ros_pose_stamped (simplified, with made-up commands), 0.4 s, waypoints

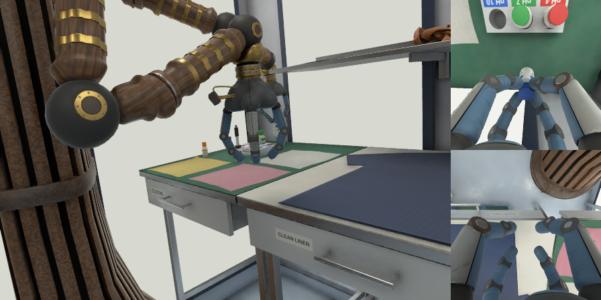R 379 -220 929, 0 0 -100, 41 91 0, 55, tips 0 -37 179, 37 0 179, 0 37 179, -37 0 179. L 796 485 930, 7 -3 -100, -91 41 -7, 23, tips 0 21 177, 21 0 178, 0 -21 177, -21 1 178. Base. Camera 70 -956 1083, 30 94 -17, 94 -32 -11
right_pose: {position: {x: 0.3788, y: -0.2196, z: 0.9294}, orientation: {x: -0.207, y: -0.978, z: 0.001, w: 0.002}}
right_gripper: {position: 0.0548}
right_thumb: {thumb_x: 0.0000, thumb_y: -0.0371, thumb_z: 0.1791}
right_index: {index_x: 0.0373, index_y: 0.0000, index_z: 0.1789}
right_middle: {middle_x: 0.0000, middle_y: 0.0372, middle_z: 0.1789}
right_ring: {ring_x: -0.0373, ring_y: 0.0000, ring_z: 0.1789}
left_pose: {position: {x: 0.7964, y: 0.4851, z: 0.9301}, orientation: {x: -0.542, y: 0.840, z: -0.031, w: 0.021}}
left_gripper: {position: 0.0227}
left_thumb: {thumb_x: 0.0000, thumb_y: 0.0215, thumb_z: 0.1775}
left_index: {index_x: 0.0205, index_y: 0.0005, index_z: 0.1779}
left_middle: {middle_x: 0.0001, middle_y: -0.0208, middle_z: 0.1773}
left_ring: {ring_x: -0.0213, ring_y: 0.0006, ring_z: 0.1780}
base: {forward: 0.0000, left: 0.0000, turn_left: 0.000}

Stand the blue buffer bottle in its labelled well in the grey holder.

right_pose: {position: {x: 0.3787, y: -0.2203, z: 0.9293}, orientation: {x: -0.207, y: -0.978, z: 0.000, w: 0.002}}
right_gripper: {position: 0.0545}
right_thumb: {thumb_x: 0.0000, thumb_y: -0.0366, thumb_z: 0.1784}
right_index: {index_x: 0.0369, index_y: 0.0000, index_z: 0.1794}
right_middle: {middle_x: 0.0000, middle_y: 0.0368, middle_z: 0.1794}
right_ring: {ring_x: -0.0369, ring_y: 0.0000, ring_z: 0.1794}
left_pose: {position: {x: 0.7212, y: 0.3869, z: 0.9349}, orientation: {x: -0.542, y: 0.840, z: -0.031, w: 0.020}}
left_gripper: {position: 0.0077}
left_thumb: {thumb_x: 0.0000, thumb_y: 0.0136, thumb_z: 0.1733}
left_index: {index_x: 0.0072, index_y: 0.0003, index_z: 0.1713}
left_middle: {middle_x: 0.0002, middle_y: -0.0087, middle_z: 0.1709}
left_ring: {ring_x: -0.0077, ring_y: 0.0003, ring_z: 0.1713}
base: {forward: -0.0001, left: -0.0002, turn_left: 0.000}
